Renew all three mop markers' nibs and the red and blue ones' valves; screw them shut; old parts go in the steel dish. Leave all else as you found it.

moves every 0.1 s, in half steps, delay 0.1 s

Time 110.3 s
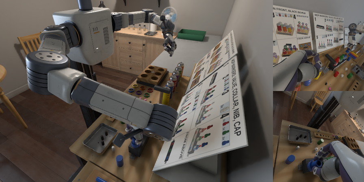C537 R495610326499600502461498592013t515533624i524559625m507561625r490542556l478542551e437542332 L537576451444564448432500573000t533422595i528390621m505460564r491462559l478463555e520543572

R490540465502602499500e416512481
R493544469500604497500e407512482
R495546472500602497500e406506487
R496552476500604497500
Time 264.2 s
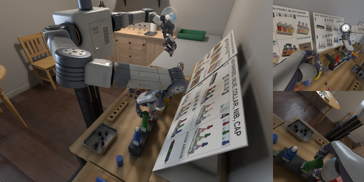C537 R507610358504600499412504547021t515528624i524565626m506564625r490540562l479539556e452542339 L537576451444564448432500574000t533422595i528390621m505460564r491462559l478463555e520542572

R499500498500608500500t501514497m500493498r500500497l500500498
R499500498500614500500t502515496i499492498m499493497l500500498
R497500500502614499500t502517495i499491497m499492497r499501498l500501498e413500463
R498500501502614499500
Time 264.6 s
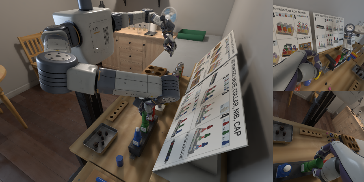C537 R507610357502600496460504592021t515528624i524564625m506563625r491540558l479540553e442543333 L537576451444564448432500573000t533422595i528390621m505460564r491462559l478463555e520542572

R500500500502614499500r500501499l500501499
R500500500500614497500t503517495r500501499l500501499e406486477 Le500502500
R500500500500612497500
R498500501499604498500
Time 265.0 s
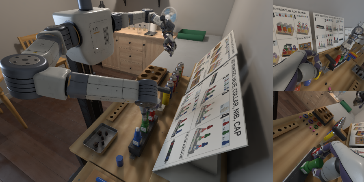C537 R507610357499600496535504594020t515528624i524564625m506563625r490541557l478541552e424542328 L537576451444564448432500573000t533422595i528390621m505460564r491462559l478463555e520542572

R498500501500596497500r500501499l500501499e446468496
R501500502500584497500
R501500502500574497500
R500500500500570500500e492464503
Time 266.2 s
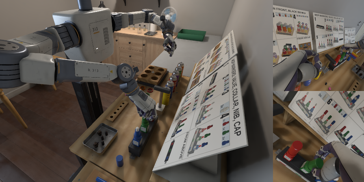C537 R506611357497600502589504454020t515528624i524564625m506563625r490543556l478542551e418533328 L537576451444564448432500574000t533422595i528390621m505460564r491462559l478463555e520543572

R501500502498616501500e606502526
R500502500500616500500
R500500500501614502500e592510534
R498500501500606503500
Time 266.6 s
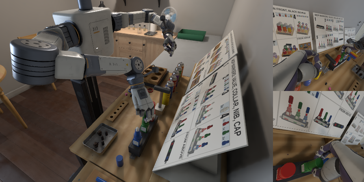C537 R507611357499600503533503406020t515528624i524564625m506563625r490543556l478542551e436534332 L537576451444564448432500574000t533422595i528390621m505460564r491462559l478463555e520542572

R498500501500582503500
R498500501500554503500t502510497i499494498m500496498
Rt500502500i500499500m500499500
Rt500498500i500502500m500502500
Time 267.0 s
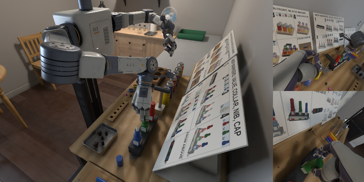C537 R507611357501600503477503403020t515528624i524564625m506563625r490543556l478542551e447537336 L537576451444564448432500574000t533422595i528390621m505460564r491462559l478463555e520543572

Rt500497500i500504500m500504500
Rt500494500i500507500m500508500r500499502l500499501
Rr500497503l501497503
Rt500497500i499504500r500498506l501497504
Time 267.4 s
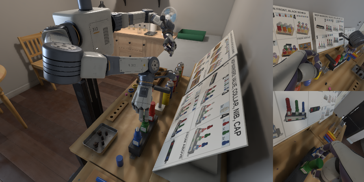C537 R507611357500600503474503404032t515523624i525570625m506570625r490542557l478541551e448537337 L537576451444564448432500574000t533422595i528390621m505460564r491462559l478463555e520543572

Ri499501500l501499505
R500484500r500500503l500500503
R500464500r500500502l500499503
R494456492500490500500r500500502l500500502e480470492
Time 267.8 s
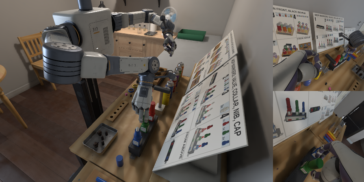C537 R507610357500600503474503403036t515521624i524572625m506572625r490540562l479539556e448537337 L537576451444564448432500574000t533422595i528390621m505460564r491462559l478463555e520543572

R486462483500474500500r500500502
R471474462500448500500r500500502l501500502
R457486445500424500500r500500502
R448496432499404498500l500500501e341500457
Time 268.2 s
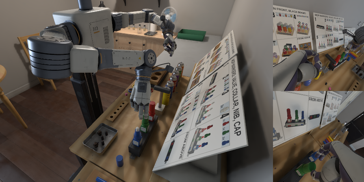C537 R504603354500600503490503401036t515521624i524572625m506572625r490540565l479539559e440532334 L537576452444564448432500573000t533422595i528390621m505460564r491462559l478463555e520542572

R445504431499396498500e322510468
R448510436499394498500e319524485
R453516440499396498500e327534501
R459522445499404498500e350536512
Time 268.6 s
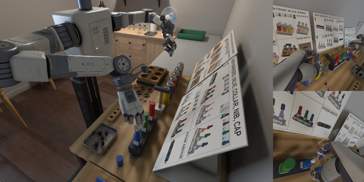C537 R494603341498600502553503415036t515521624i524572625m506572625r490540566l478539560e408533327 L537576451444564448432500573000t533422595i528390621m505460564r491462559l478463555e520542572

R464524452499414496500e389532519
R469528458500420497500
R472530463500428497500
R477532467500434497500
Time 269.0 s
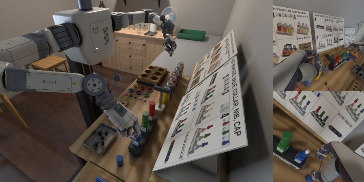C537 R487607332498600500592502461036t515521624i524572625m506572625r490540566l478539560e385539330 L537575451444564448432500573000t533422595i528390621m505460564r491462559l478463555e520542572

R479532470500436497500
R481536472500436500500
R482542474500436500500
R484548477500434500500e526512492 Le501500502
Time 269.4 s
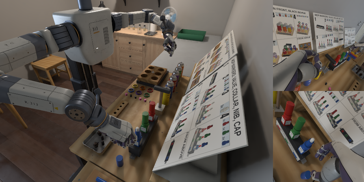C537 R482614326499600500600501503036t515521624i524572625m506572625r490540566l478539560e381541331 L537576451444564448432500573000t533422595i528390621m505460564r491462559l478463555e520542572

R486552480500432497500
R491556487500432497500
R494554492500438497500
R498544497502454499500
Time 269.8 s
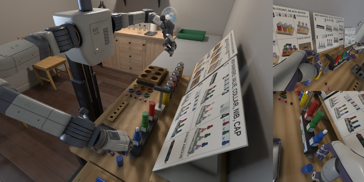C537 R480624322499600500589501546036t515521624i524572625m506572625r490540566l478539560e388544329 L537576451444564448432500573000t533422595i528390621m505460564r491462559l478463555e520542572

R499528498502474499500e525518497
R500512500500488500500
hold
hold
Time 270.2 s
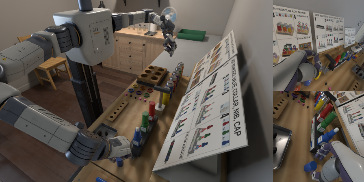C537 R479630322500600501577500564036t515521624i524572625m506572625r490540566l478539560e394547328 L537576451444564448432500574000t533422595i528390621m505460564r491462559l478463555e520542572

hold
R499512498
R499524498
R497532500
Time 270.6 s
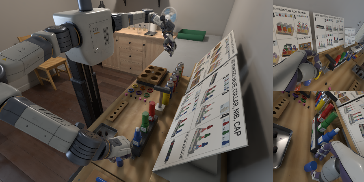C537 R479630322500600500576500565036t515521624i524572625m506572625r490540566l478539560e395547328 L537576451444564448432500574000t533422595i528390621m505460564r491462559l478463555e520542572

R498530501
R500524500
R500518500
R500510500
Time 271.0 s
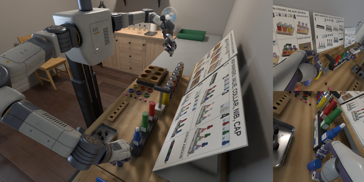C537 R479637322500600500576500565036t515521624i524572625m506572625r490540566l478539560e397549328 L537576451444564448432500574000t533422595i528390621m505460564r491462559l478463555e520542572

Rt500505500i500495500m500495500
hold
R500500500t500505500i500495500m500495500
Rt500504500i500495500m500495500
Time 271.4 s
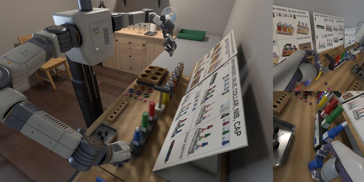C537 R479638322500600500576500565028t515525624i524568625m506568625r490540566l478539560e397549328 L537576451444564448432500574000t533422595i528390621m505460564r491462559l478463555e520542572

Rt500504500i500495500m500495500
Rt500499500i500494500m500495500
R500498500500498500500t500506498i500498499m500498498
R501480502500494500500t501514496i499496498m500496497r500500497l501500497
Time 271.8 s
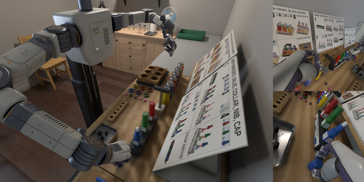C537 R479637322500600500576500565023t515526625i524564626m506564626r490540566l478539560e397549328 L537576451444564448432500574000t533422595i528390621m505460564r491462559l478463555e520542572

R505458504500486500500t502520494i499495497m500494497
R515432514500464500500i499493498r500500497
R527416525500438500500t502516496i499492498r500500497l501500497
R541400537500412500500m500492497r500500497e580476493
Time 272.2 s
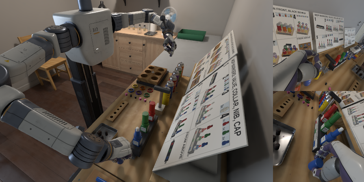C537 R480631323500600500569500572020t515529624i524565625m506565625r490540563l479539557e397548327 L537576451444564448432500574000t533422595i528390621m505460564r491462559l478463555e520542572

R547396543500396500500r500500497l500500498e604468496
R552392547500388500500r500500497l500500498
R550398548500392503500
R549410546500408503500r499501498l500501498
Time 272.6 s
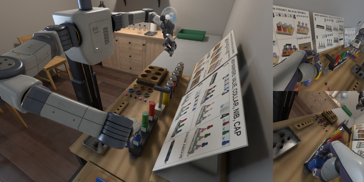C537 R489608331501600500503500600020t515529624i524564625m506565625r491540559l479539553e419541327 L537576451444564448432500574000t533422595i528390621m505460564r491462559l478463555e520542572

R544430542500426503500
R533464530501448502500
R521496520501468502500r500501499l500501499e546490514
R508508509500484500500e522494507
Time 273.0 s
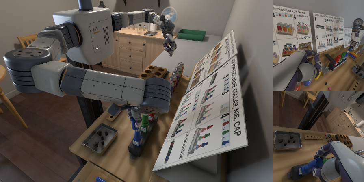C537 R496597338500600500461500592020t515529624i524564625m506565625r490541557l479540552e432539330 L537576452444564448432500574000t533422595i528390621m505460564r491462559l478463555e520542572

hold
Rr500502499l500501499
R500500500
hold
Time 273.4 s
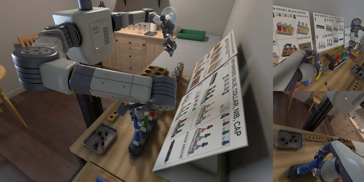C537 R497598339500600500454500589020t515529624i524564625m506565625r490542556l478541551e434538331 L537576451444564448432500574000t533422595i528390621m505460564r491462559l478463555e520542572

R503502500501500502500
R503504500503500505500
R503508500503498505500
R503516500502492503500
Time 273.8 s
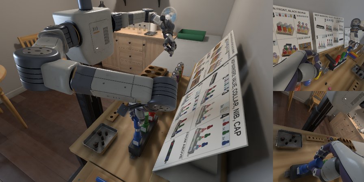C537 R498598339499600501454499589020t515529624i524564625m506565625r490543556l478542551e435538331 L537576451444564448432500574000t533422595i528390621m505460564r491462559l478463555e520542572

R503522500501484502500
R500528500500474500500
R500528500500468500500
R500530500500466500500
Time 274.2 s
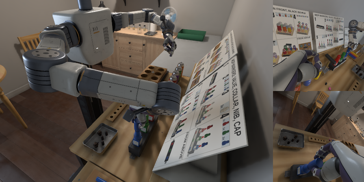C537 R498602339497600502446497584020t515529624i524564625m506565625r490543556l478542551e439540332 L537576451444564448432500574000t533422595i528390621m505460564r491462559l478463555e520542572

R500530500498466501500
R500536500498464501500
R502528499500468500500
R500516500500472500500e516496506
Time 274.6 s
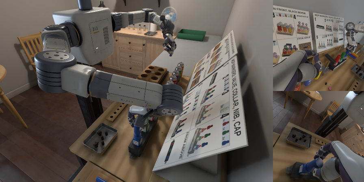C537 R498608340497600501428497569020t515529624i524564625m506565625r490543556l478542551e443543334 L537576452444564448432500573000t533422595i528390621m505460564r491462559l478463555e520542572

R498506501500482500500
Ri498491497
R500502500500498500500
hold
